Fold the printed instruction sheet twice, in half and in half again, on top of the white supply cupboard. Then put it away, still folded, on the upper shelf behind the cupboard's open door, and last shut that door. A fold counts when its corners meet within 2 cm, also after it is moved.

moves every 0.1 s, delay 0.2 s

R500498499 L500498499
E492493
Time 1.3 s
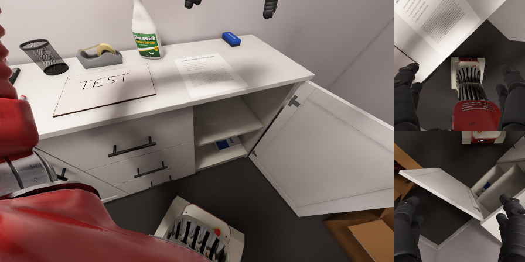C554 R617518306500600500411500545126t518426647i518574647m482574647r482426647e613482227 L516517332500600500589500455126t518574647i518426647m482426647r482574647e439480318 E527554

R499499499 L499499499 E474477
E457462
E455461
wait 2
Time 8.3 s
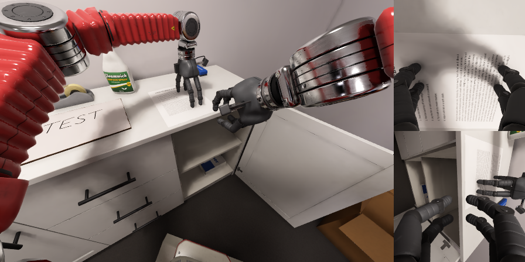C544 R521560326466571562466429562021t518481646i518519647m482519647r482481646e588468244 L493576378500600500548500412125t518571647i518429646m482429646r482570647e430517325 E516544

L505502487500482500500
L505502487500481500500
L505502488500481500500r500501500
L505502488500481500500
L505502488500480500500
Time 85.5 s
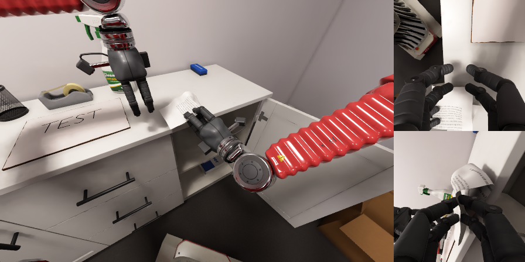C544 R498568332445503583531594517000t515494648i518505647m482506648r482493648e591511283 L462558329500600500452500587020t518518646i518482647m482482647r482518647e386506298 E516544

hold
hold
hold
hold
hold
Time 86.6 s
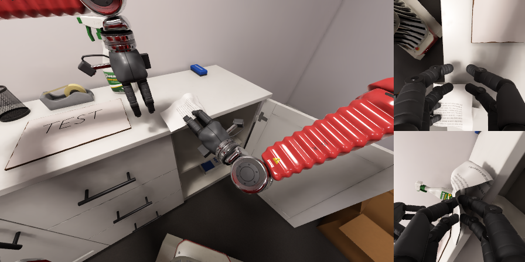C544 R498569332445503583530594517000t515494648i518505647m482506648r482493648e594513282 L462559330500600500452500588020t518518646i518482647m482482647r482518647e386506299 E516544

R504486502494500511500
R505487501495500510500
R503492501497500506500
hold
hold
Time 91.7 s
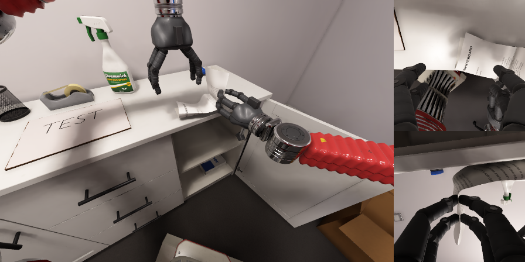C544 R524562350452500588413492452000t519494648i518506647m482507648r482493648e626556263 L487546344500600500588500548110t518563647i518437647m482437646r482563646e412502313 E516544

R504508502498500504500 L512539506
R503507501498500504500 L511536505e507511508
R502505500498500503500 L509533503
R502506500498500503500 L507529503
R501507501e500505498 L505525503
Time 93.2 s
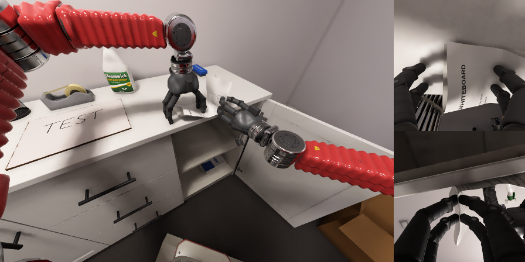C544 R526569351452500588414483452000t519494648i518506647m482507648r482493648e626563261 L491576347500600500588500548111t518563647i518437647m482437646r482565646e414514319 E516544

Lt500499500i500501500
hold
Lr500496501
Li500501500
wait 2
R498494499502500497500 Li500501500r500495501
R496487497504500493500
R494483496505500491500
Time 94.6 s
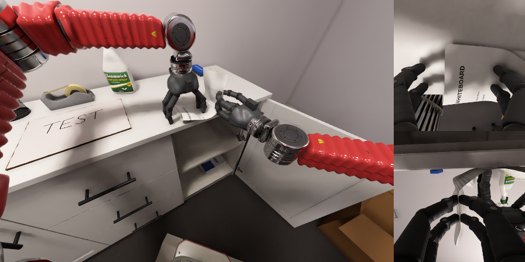C544 R522561349452500587413503452000t518494648i518506647m482507648r482493648e625553265 L491576347501600500588499548110t518563647i518437646m482437647r482564646e413514319 E516544

R485492492505500491500e492485511 Lt500501500
R484494492505500491500 Lm500500499
R483496491506500490500
R484498490505499491500 Lr500498501
R489500494503500494500
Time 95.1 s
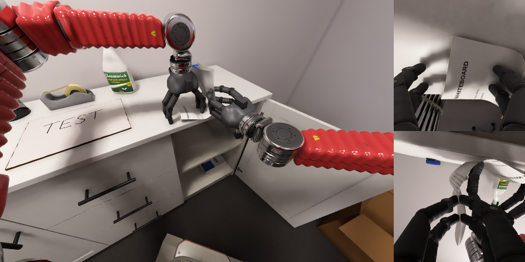C544 R514558345452500588414522453000t518494648i518506647m482507648r482493648e620546271 L491576347501600500588499548109t518563647i518437646m482437647r482560646e413514319 E516544

R495500497502500497500 Li500499500r500499501
Lr500500501
hold
Lr500500501
Li500499501r500501501
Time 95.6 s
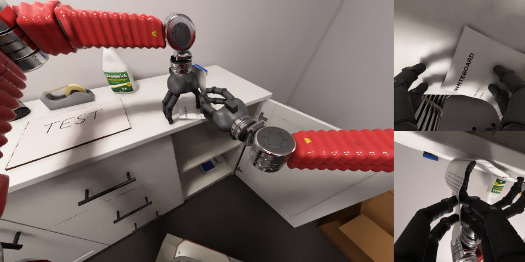C544 R510558342452500588417531454000t517494648i518506647m482507648r482493648e618545273 L491576347501600500588499548110t518563647i518437646m482437646r482561647e413514319 E516544

hold
R499499500 Lr500501500
hold
Lr500502499
hold
Lr500502499
Li500500499r500502499
R501499501500500501500
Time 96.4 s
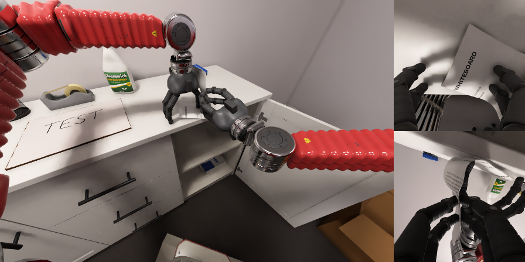C544 R510558342452500588417531454000t517494648i518506647m482507648r482493648e618545273 L491576347500600500588500548110t518563647i518437647m482437646r482562647e413514319 E516544

R508499505497500505500 Lr500503500
R515499509495500509500
R519501511494500511500
R519504510494500511500 L500501499m500500501
R518506509494500511500 L500499499
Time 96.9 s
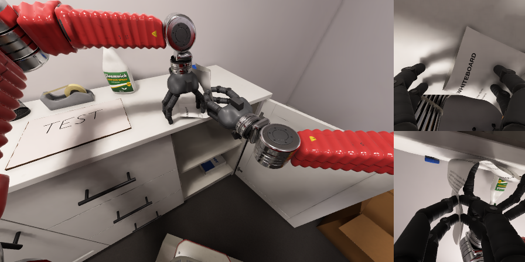C544 R515558346452500588414518453000t518494648i518506647m482507648r482493648e621548269 L491576347500600500588499548111t518563647i518437646m482437646r482565646e413514319 E516544

R517509508494500511500 L500496499r500499500
R514512507494500511500e507516489 L500496500r500497500
R512514506494500512500e505518490 L500496500
R510517505494500512500e503522491 L499498498
R507517503495500511500 L496499496
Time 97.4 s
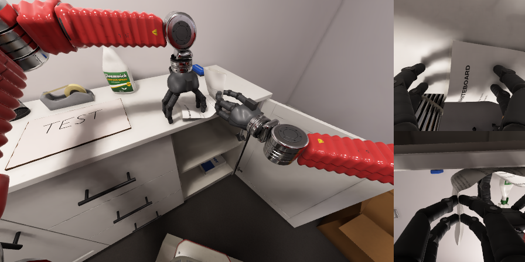C544 R523564350452500588412497452000t518494648i518506647m482507648r482493648e625555264 L491575347500600500588500548110t518563647i518437646m482437647r482564646e414513319 E516544

R503509501497500506500 L490499494
R500501499499500502500 L484498491
L482498490
L483499490
R500499500 L484499491
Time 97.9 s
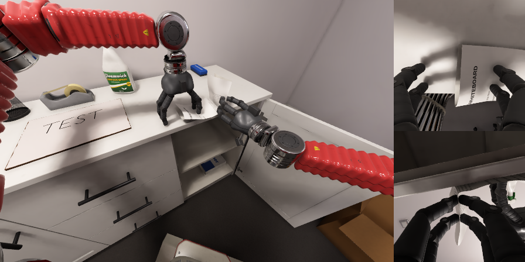C544 R526569351452500588414483453000t518494648i518506647m482507648r482493648e626563261 L485575343500600500588500548111t518563647i518437646m482437647r482563646e407514317 E516544

L483499491
L484499490
L483499490e484501491
R500499499 L483498490e484499490
L485499491
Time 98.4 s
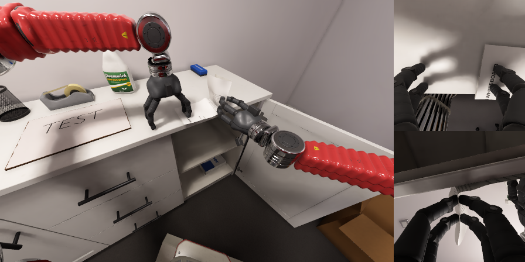C544 R526569351452500588414483453000t518494648i518506647m482507648r482493648e626563261 L477575339500600500588500548110t518563647i518437646m482437647r482563646e400515313 E516544

L491502495
L497505498
L500503499
Lm500501500
hold
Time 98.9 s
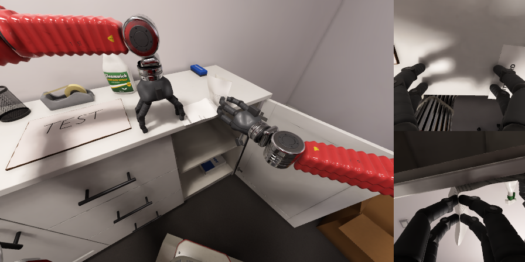C544 R526569351452500588414483453000t518494648i518506647m482507648r482493648e626563261 L472576337500600500588500548111t519563647i518437646m482436647r482563646e394516310 E516544

hold
L500497499
L500493500r500500501
L504492503500503500500
L507495506500506500500
L506500505500505500500
L504504502
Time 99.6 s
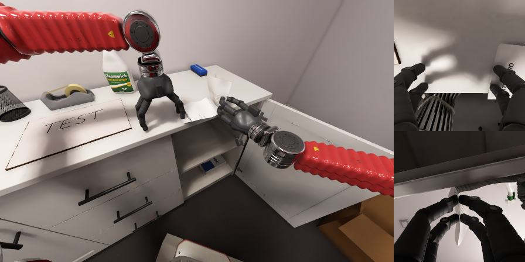C544 R526569351452500588414483453000t518494648i518506647m482507648r482493648e626563261 L473574338500600500589500545110t518563647i518437646m482437647r482563647e395515310 E516544

L502505500
L500505500
R501499500500501500500 L499503499
R503499500500502500500 Lr500499500
R504499500499503500500
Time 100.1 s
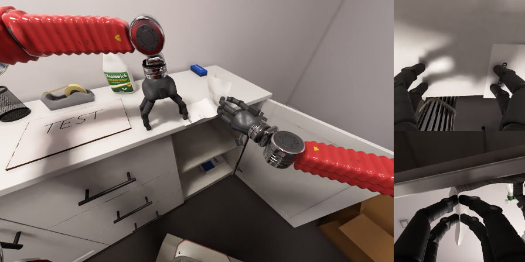C544 R526569352452500588413483453000t518494648i518506647m482507648r482493648e626563261 L475576339501600500591499542111t518563647i518437646m482437647r482564647e397516312 E516544

R504499500499503500500
R503498500500503500500 Lr500498500
R503498500500503500500 Lt500498500
R502499500 Lr500497500
hold
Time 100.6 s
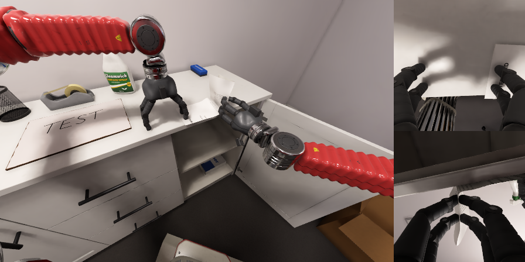C544 R528569352456500590411482457000t519494648i518506648m482507648r482493648e626563261 L475576339500600500591500542113t518565646i518437646m482436646r482565646e397516312 E516544

Lt500497501i500500501r500496501
R501498500
Lt500496501
R501498500501500499500
R499495499503500493500 Li500501500m500502500r500496501
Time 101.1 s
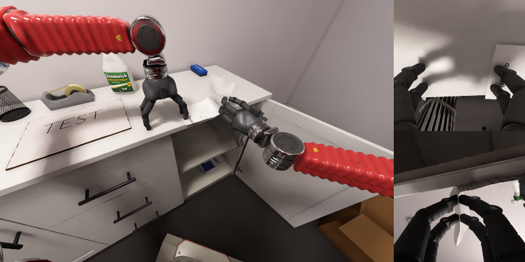C544 R528569352457500590411482458000t519494647i518506648m482507648r482493648e626563261 L475576339500600500591500542112t518564646i518437647m482436647r482564646e397516312 E516544

R497492497506501487500
R495490496508501484500
R494491495508501484500
R492491495507501484500e497482509 Lr500495501
R491492495507501484500e496480510
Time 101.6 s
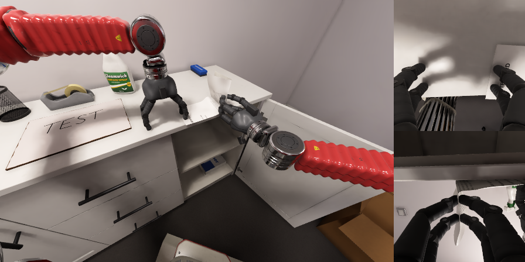C544 R527567351458500591409503458000t518494647i518506648m482507648r482493648e626559263 L475576339500600500591500542110t518563647i518437646m482437646r482564646e397516312 E516544

R491494494507501484500 Lm500501501
R491495494507500485500
R493497496504500491500
R497498499501500497500
Lr500498501
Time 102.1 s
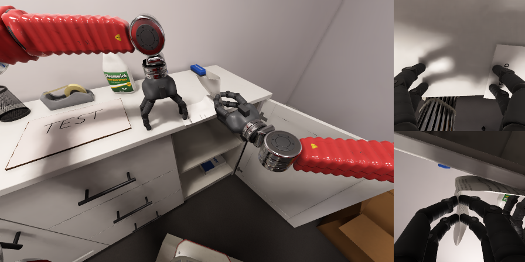C544 R522564348459500591414533461000t517494647i518506648m482507648r482493648e623550267 L475576339500600500591500542109t518561647i518437646m482437647r482562647e397516312 E516544

hold
R500499500500500501500 Lt500501500r500499501
R504500502497500507500
R507501504494499513500 L499501499
R508501505493499515500 L502491500500499501500
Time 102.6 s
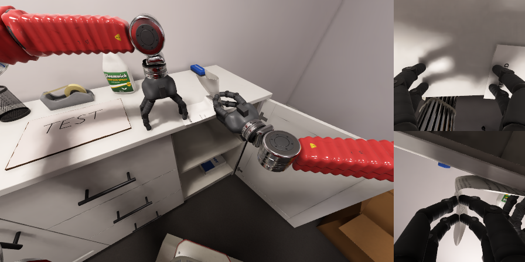C544 R523564348459500591413530461000t517495647i518506648m482507648r482493648e623551267 L475576339501600500591500542109t518562647i518437647m482438647r482562647e397516312 E516544

R508502505493499515500 L507481502500498501500t500501500
R509503504493499516500 L518480508m500499500r500501500
R508504504493499516500 L529486515r500502499e532488512
R507505504493499516500e503512493 L535492520e537490513
R506505503492499516500e503512493 L536494521
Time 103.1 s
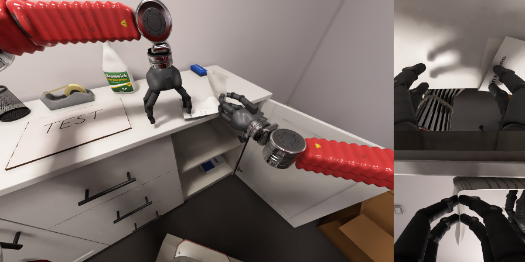C544 R527566351457500590410498457000t518494647i518506648m482507648r482493648e626559262 L482569343500600499590501544110t518563647i518437647m482437647r482562647e405512315 E516544

R506505503492499516500e502515492 L533499518
R505506503493499514500e501515493 L527504514
R503503501496500509500e500510496 L519510510501500499500
L510514505
L504515501
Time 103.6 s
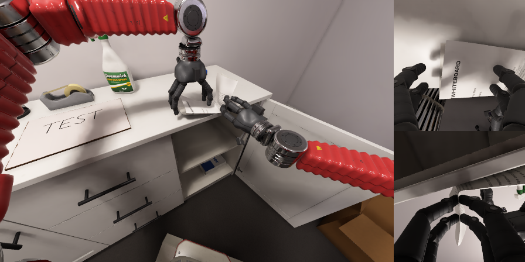C544 R530569353456500590415470458000t518494647i518506648m482507648r482493648e627565259 L498570352500600499590501544110t518563647i518437647m482437647r482563647e422511321 E516544

L501514499
L500508499
hold
R500500500
hold
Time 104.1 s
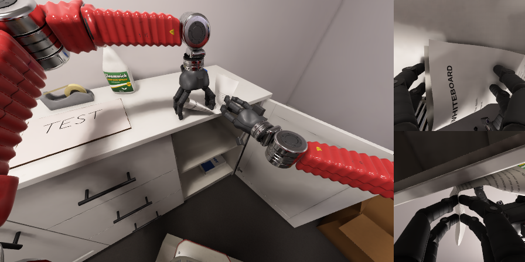C544 R530569353456500590415469458000t518494647i518506648m482507648r482493648e627565259 L500575352501600500590499544110t518563647i518437647m482437647r482563646e423514322 E516544

Lm500500499
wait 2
Lt500500499
hold
R499497500500500499500 Li500499500m500500501r500501501
R497494499503500493500
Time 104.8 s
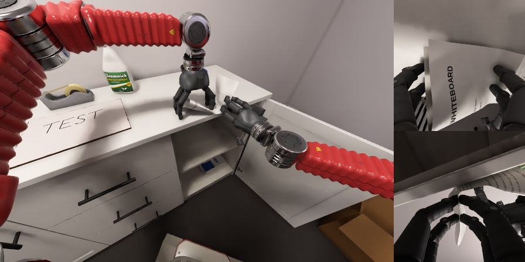C544 R530570353456500590415469458000t518494647i518506648m482507648r482493648e627565259 L500575352501600500590499544110t518563646i518437647m482437646r482563646e423514322 E516544

R495491497506500488500
R494489496507500487500 Lt500499501
R494490496506500486500 Lt500499501r500501500
R492491496507500486500 Li500501500
R491492495507500486500 Lm500501500
